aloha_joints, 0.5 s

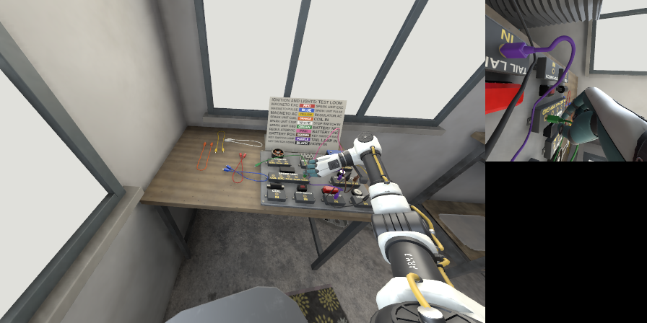R joints 38 50 62 101 -98 -137, 518 -435 80, 66 31 -68, -38 92 5, 0, tips 15 35 124, 16 58 125, 6 43 74, -10 40 66, -22 39 59. Torso joints 306. Base. Camera 97 -12 594, 72 -20 -67, -25 -97 2
[0.658, 0.865, 1.078, 1.760, -1.716, -2.391, 0.00, 0.015, 0.035, 0.124, 0.016, 0.058, 0.125, 0.006, 0.043, 0.074, -0.010, 0.040, 0.066, -0.022, 0.039, 0.059, 0.306, 0.000, 0.000, 0.000]

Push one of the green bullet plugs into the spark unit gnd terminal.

[0.660, 0.856, 1.051, 1.747, -1.717, -2.418, 0.00, 0.019, 0.065, 0.111, 0.022, 0.029, 0.112, 0.006, 0.043, 0.071, -0.010, 0.040, 0.063, -0.021, 0.039, 0.056, 0.306, 0.000, 0.000, 0.000]
